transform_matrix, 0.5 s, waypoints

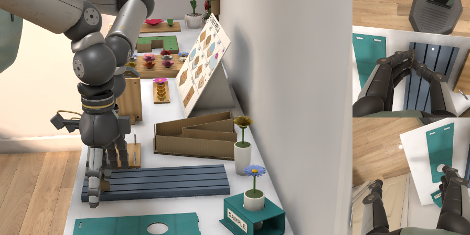R 475 -362 225, 0 0 -100, 0 100 0, 126, tips 0 -75 145, 23 74 147, 0 74 147, -23 74 147. L 368 -65 72, -16 -17 -97, -23 96 -13, 0, tips 0 9 144, 23 -7 146, 0 -7 146, -23 -6 146. Camera 776 -1331 771, -15 91 -39, 99 15 -3
right matrix: -1.000 0.000 -0.002 0.475 0.000 1.000 0.002 -0.362 0.002 0.002 -1.000 0.225; gripper: 0.126; thumb: 0.000 -0.075 0.145; index: 0.023 0.074 0.147; middle: 0.000 0.074 0.147; ring: -0.023 0.074 0.147
left matrix: -0.960 -0.229 -0.160 0.368 -0.201 0.964 -0.174 -0.065 0.194 -0.135 -0.972 0.072; gripper: 0.000; thumb: 0.000 0.009 0.144; index: 0.023 -0.007 0.146; middle: 0.000 -0.007 0.146; ring: -0.023 -0.006 0.146

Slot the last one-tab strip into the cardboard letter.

right matrix: -1.000 0.002 -0.002 0.475 0.002 1.000 0.002 -0.362 0.002 0.002 -1.000 0.225
left matrix: -0.960 -0.229 -0.161 0.366 -0.201 0.964 -0.174 -0.056 0.195 -0.135 -0.972 0.129; thumb: 0.000 -0.010 0.134; index: 0.023 0.003 0.142; middle: 0.000 0.004 0.142; ring: -0.023 0.004 0.141
